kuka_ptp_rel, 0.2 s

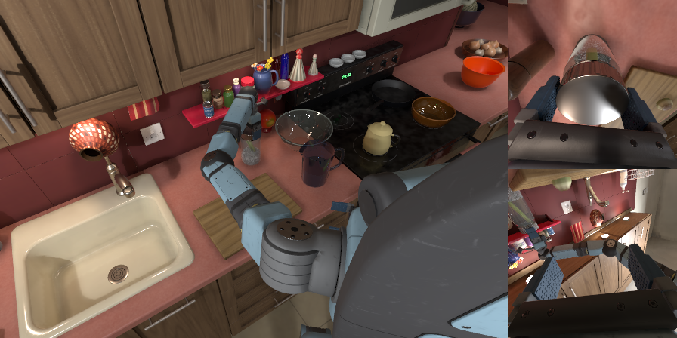R joints 27 13 -68 95 -68 22 -81, 412 176 125, 2 100 0, -100 2 -1, 94. L joints 66 41 -57 47 66 -89 -37, 756 556 172, 0 0 -100, -62 -78 0, 85. Torso joints 475. Camera -252 268 1036, 66 18 -72, 23 -97 -3

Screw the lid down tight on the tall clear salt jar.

R: PTP_REL {A1 -0.01, A2 -0.03, A3 0.04, A4 -0.06, A5 0.04, A6 0.05, A7 -0.04}
L: PTP_REL {A1 -0.04, A2 -0.26, A3 -0.02, A4 -0.48, A5 -0.03, A6 0.09, A7 -0.16}
L: GRIP(94.0)
